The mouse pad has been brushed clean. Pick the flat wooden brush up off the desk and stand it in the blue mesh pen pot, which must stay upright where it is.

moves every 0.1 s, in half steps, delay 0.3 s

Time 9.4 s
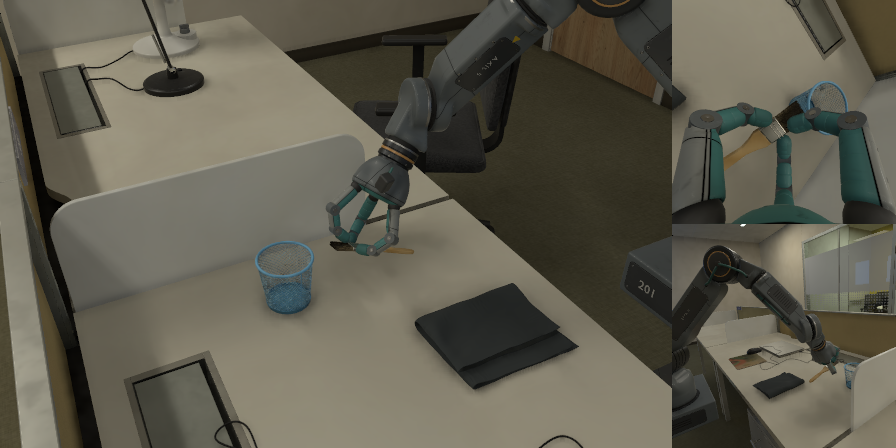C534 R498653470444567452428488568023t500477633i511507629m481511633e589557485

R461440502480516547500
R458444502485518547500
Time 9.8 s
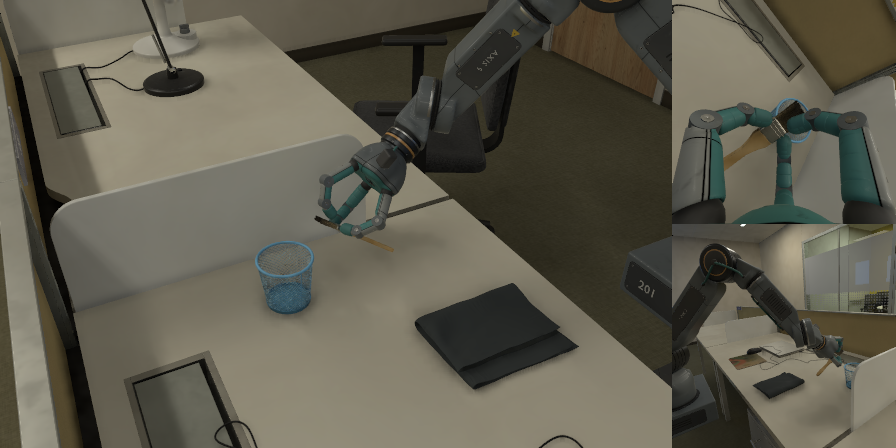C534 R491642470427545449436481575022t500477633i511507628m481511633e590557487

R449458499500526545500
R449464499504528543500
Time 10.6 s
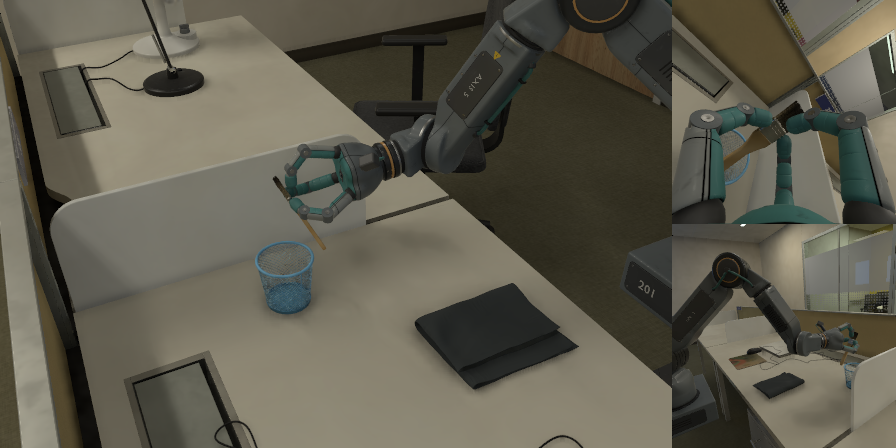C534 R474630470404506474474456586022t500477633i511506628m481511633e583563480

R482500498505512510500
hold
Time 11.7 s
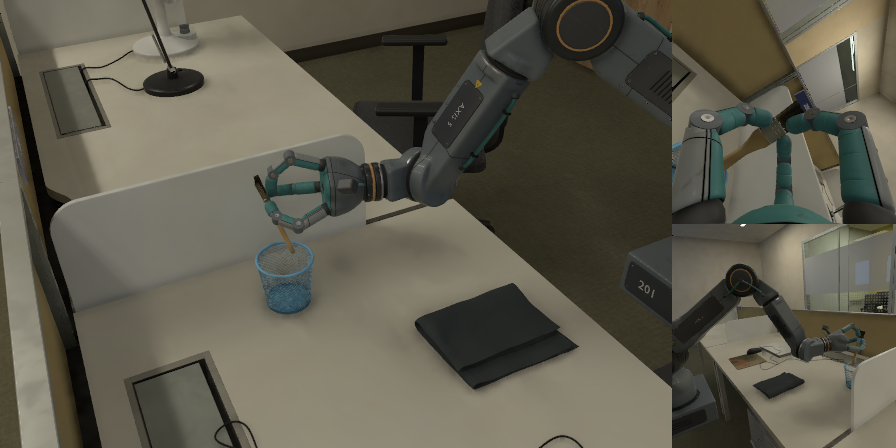C534 R469633470401498484487450586022t500477633i511506628m481511633e576571476

R505566503
R503556502
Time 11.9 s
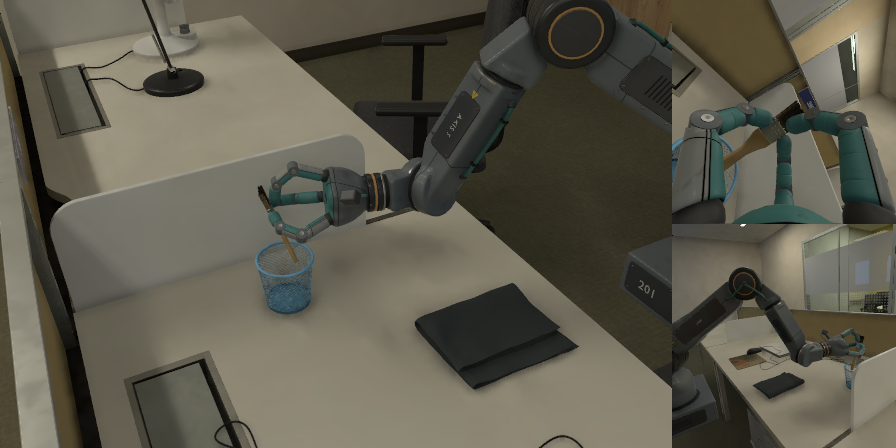C534 R470641471401498484487450586022t500477633i511506628m481511633e573575477

R504542500
R503528499
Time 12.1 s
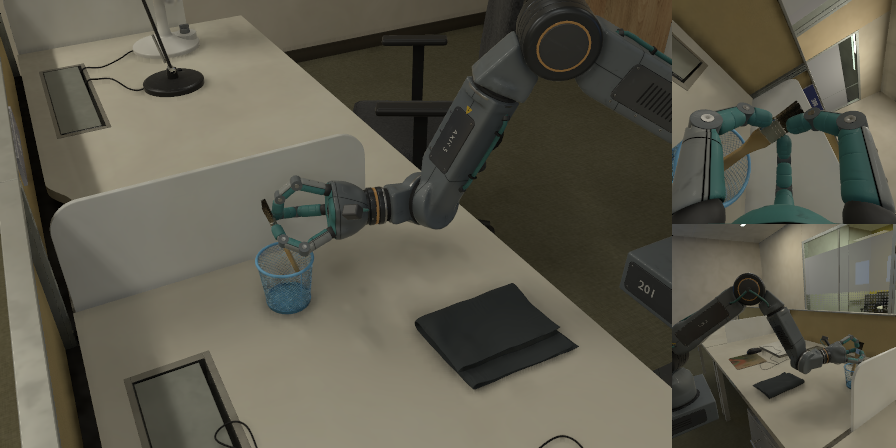C534 R470647471401497484487450586022t500477633i511506628m481511633e570579477

R503514499
hold
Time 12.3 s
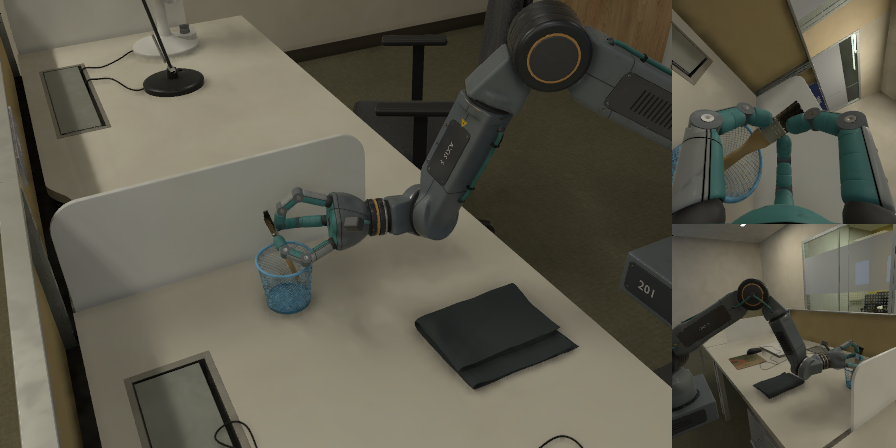C534 R470650471401497484487451586022t500477633i511506628m481511633e569582478

hold
hold
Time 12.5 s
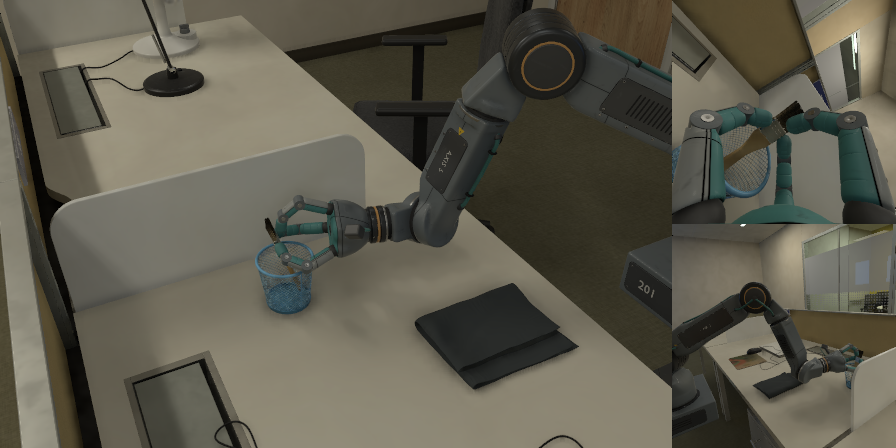C534 R471652471401497484487450586022t500477633i511506628m481511633e568584478

Rt500505497m505494496
Rt500502499m502498499
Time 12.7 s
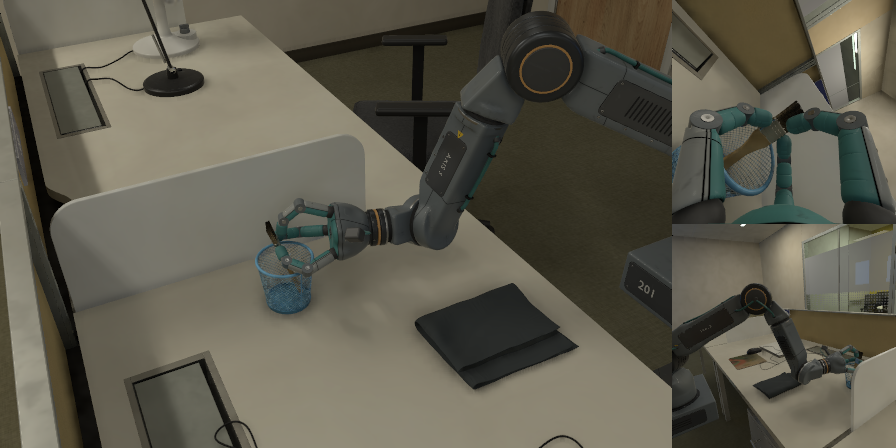C534 R471653471401497484487450586022t500477633i511506628m481511633e568584478

Rt500499500i501501500m499500500
Rt500496500i503502500m497502500
Rt500494500i505503500m495503500
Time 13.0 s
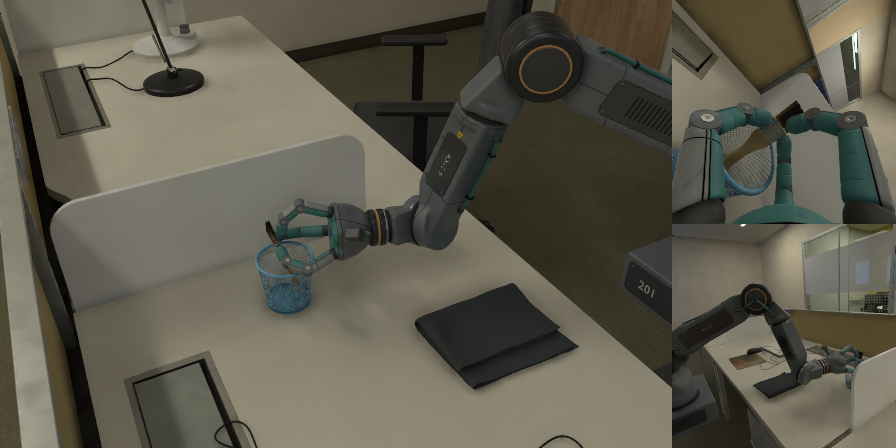C534 R471653471401497484487450586022t500477633i511506628m481511633e568584478

Rt500493500i511507503m493504500
Rt500496500i511507504m496502500
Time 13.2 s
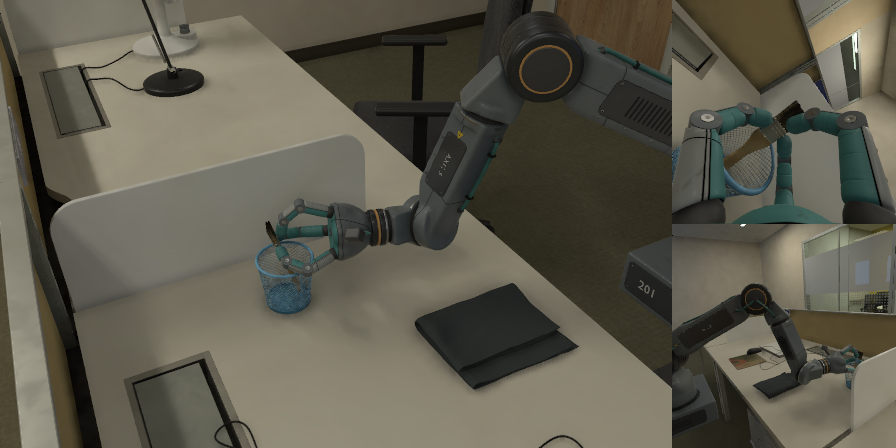C534 R471653471401497484487450586023t500476633i511506628m480512633e568584478

Rt500499499i509505503
Rt500501500i505503502
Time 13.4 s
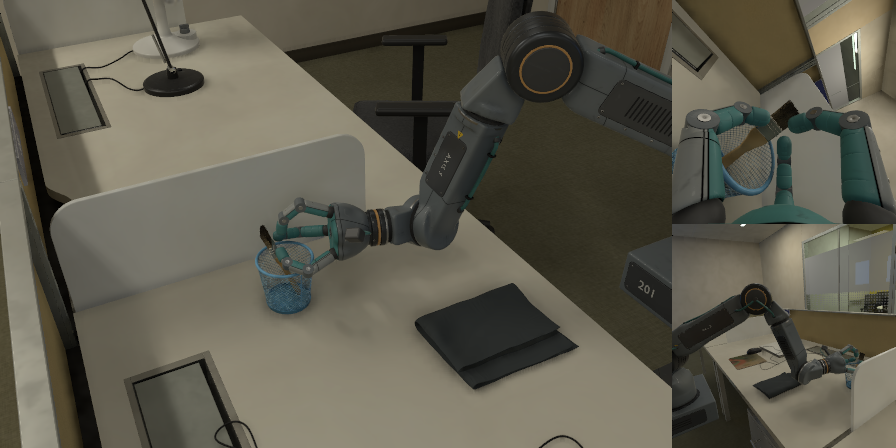C534 R471653471401497484487450586034t500471633i516509629m476514633e568584478

R506490501m500500499
R512480503
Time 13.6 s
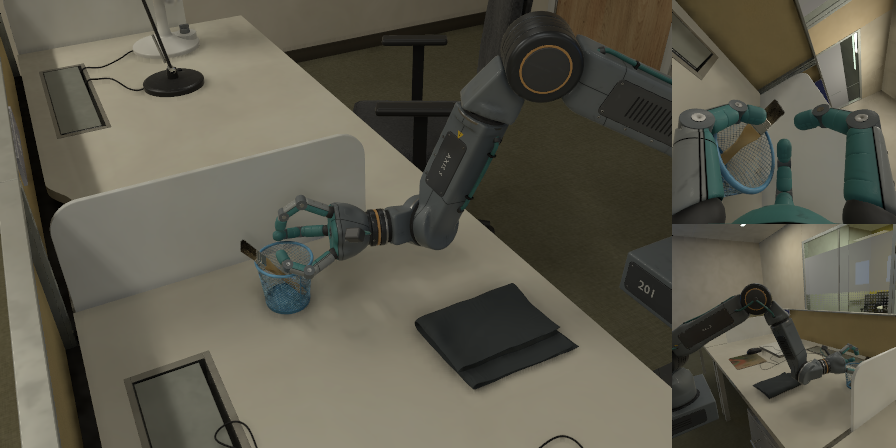C534 R471653471401497484487450586041t500470633i523513632m475515633e568584478

R526460504
R538444507
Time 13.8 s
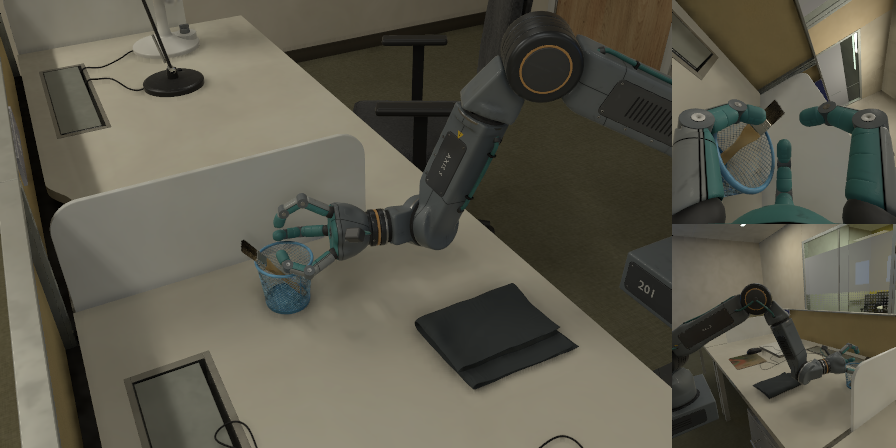C534 R471653471401497484487450586042t500470633i524514632m475515633e568584478

R551422508i501500500
R562410510
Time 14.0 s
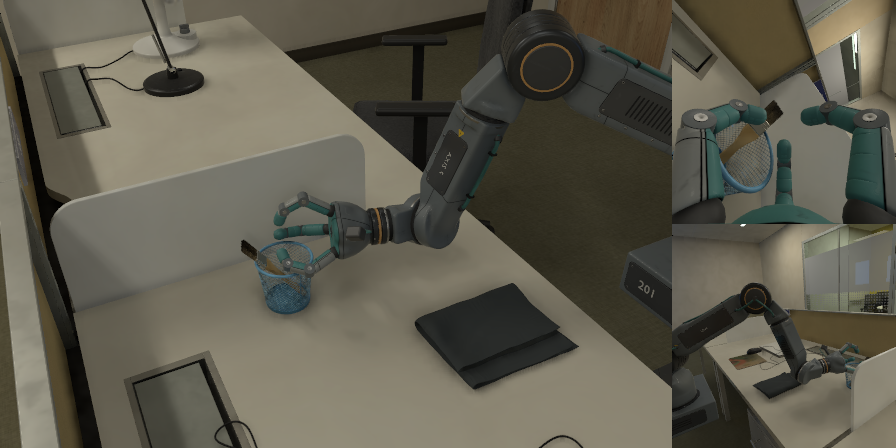C534 R472651471401497484487450586042t500471633i525514632m475515632e569581478

R565408510
R562416510
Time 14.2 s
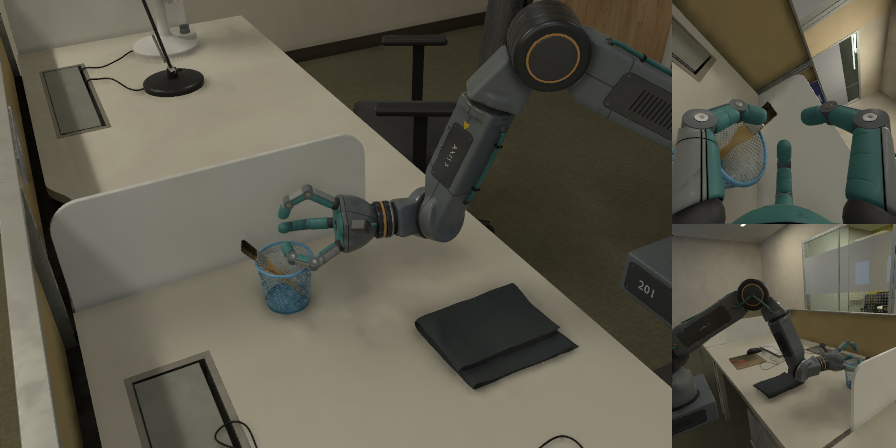C534 R475647472401497484487451586042t500471633i525514632m475515632e573576478

R549432509
R536450506
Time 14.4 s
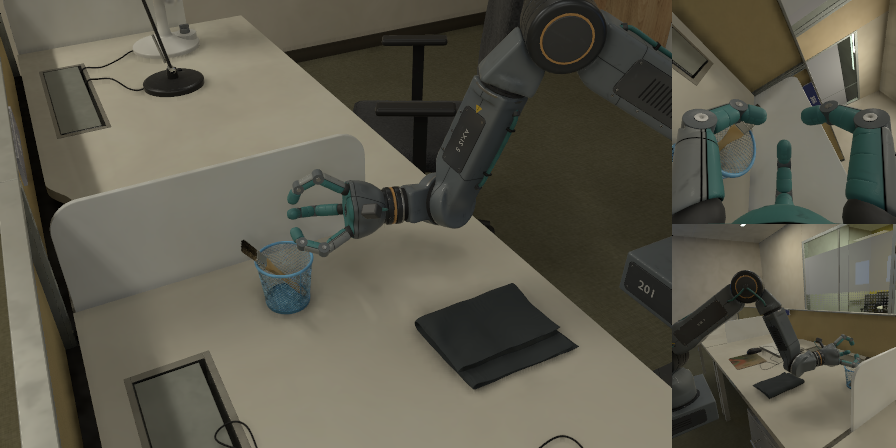C534 R480639473401497484487451586043t500471633i525514633m475515632e578568479

R521470504
hold
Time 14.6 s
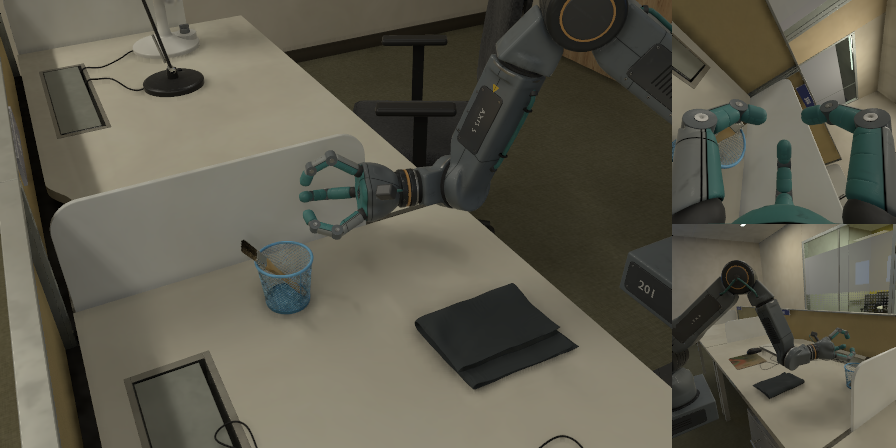C534 R485631474401497484487451586043t500471633i526514633m475515632e583563479

hold
hold
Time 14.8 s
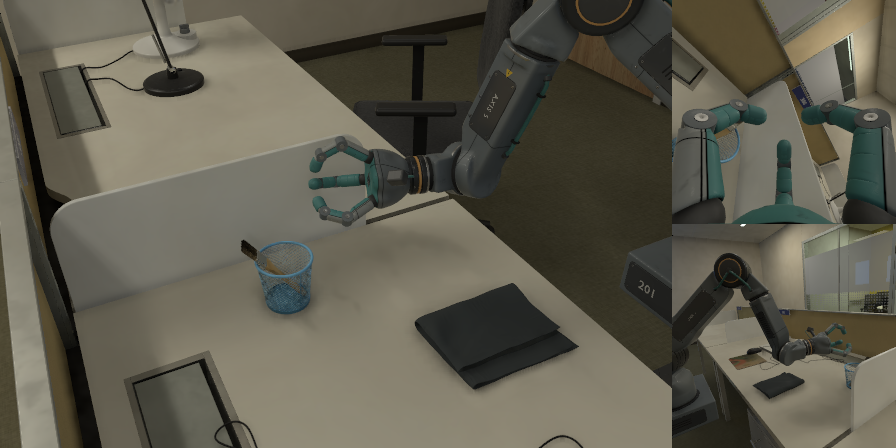C534 R487629474401497484487451586043t500471633i526514633m475515632e585560479

hold
hold
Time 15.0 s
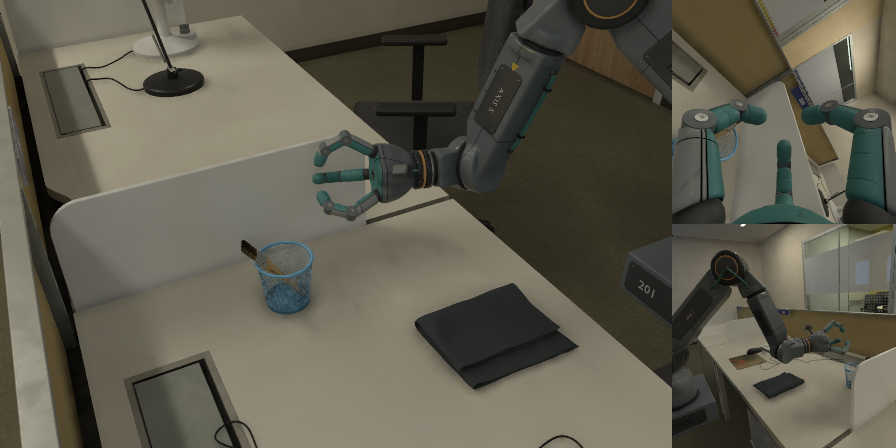C534 R488628474401497484487451586043t500471633i526514633m475515632e586559479

hold
hold
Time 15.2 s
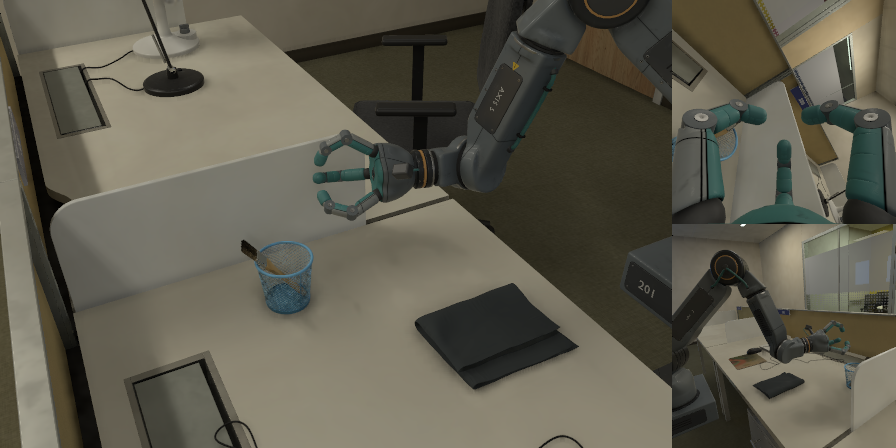C534 R488628474401497484487451586043t500471633i526514633m475515632e586559479

hold
hold
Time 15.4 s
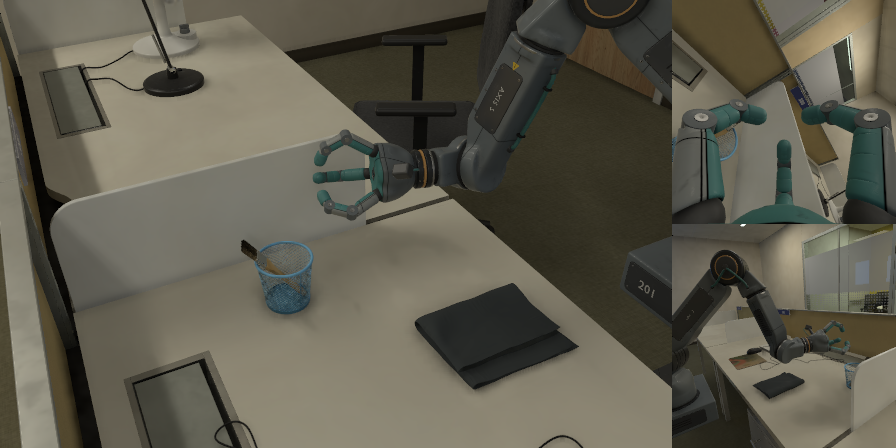C534 R488628474401497484487451586043t500471633i526514633m475515632e586559479

hold
hold
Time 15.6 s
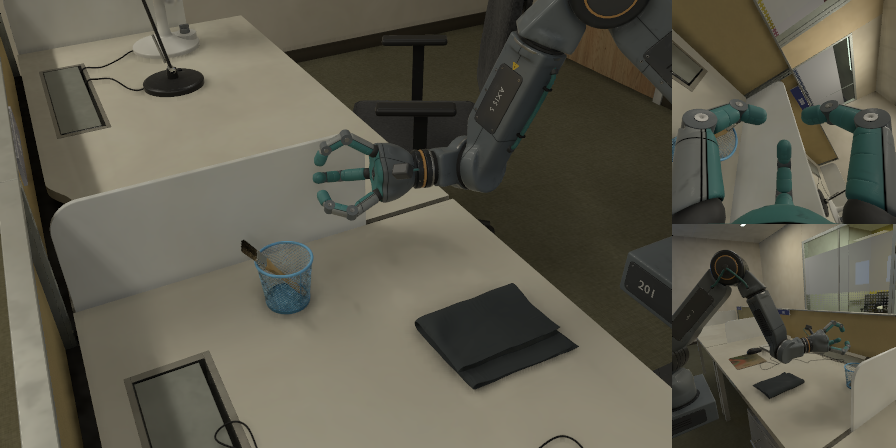C534 R488628474401497484487450586043t500471633i526514633m475515632e586559479

hold
hold
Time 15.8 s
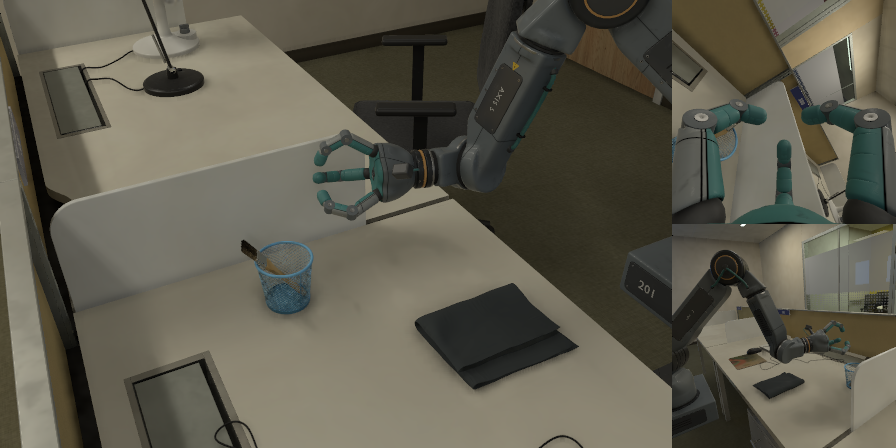C534 R488628474401497484487450586043t500471633i526514633m475515632e586559479

done
